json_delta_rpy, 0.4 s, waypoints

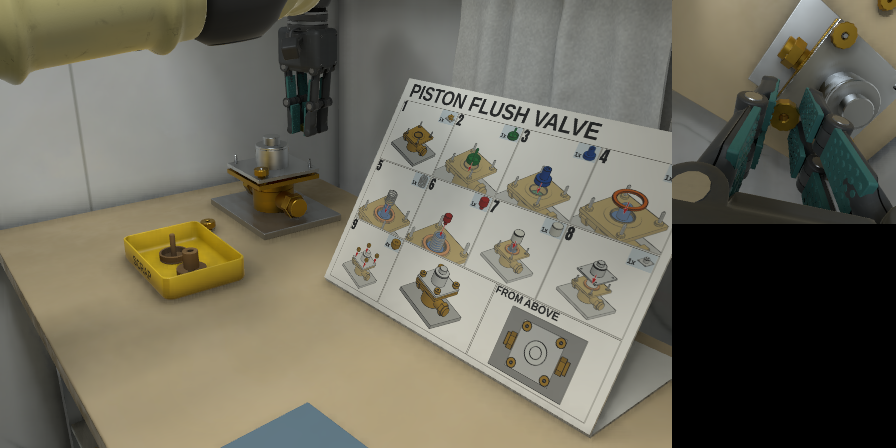R 892 173 170, -2 0 -100, -36 93 1, 20. Camera 333 -757 437, 51 77 -38, 83 -55 0

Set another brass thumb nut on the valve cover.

{"arm": {"position": {"x": 12.8, "y": 16.1, "z": -37.4}, "rotation": {"roll": 0.1, "pitch": -0.8, "yaw": 17.3}, "grip": 0.11}}
